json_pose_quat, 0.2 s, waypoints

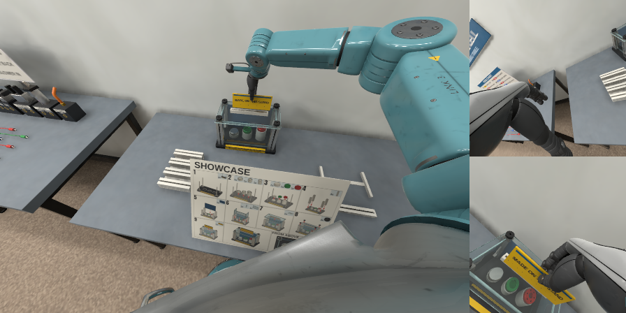R 648 -288 1045, 0 0 -100, 88 -48 0, 0, tips 15 39 124, 24 53 125, 6 53 125. L 423 377 1213, 0 0 -100, -100 0 0, 96, tips 15 12 123, 21 -106 124, 4 -106 125. Base. Head -20 52. Camera 127 -26 1391, 58 -21 -79, -34 -94 0
{"right": {"position": [0.648, -0.288, 1.045], "rotation": [0.001, -0.860, -0.510, 0.000], "gripper": 0.000, "thumb": [0.015, 0.039, 0.124], "index": [0.024, 0.053, 0.125], "middle": [0.006, 0.053, 0.125]}, "left": {"position": [0.423, 0.377, 1.213], "rotation": [0.001, 0.707, -0.707, 0.000], "gripper": 0.096, "thumb": [0.015, 0.012, 0.123], "index": [0.021, -0.106, 0.124], "middle": [0.004, -0.106, 0.125]}, "base": [0.000, 0.000, 0.000], "head": [-0.347, 0.906]}

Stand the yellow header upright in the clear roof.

{"right": {"position": [0.666, -0.291, 1.029], "rotation": [0.000, -0.860, -0.510, -0.001], "thumb": [0.016, 0.051, 0.119], "index": [0.022, 0.045, 0.122], "middle": [0.006, 0.048, 0.122]}}
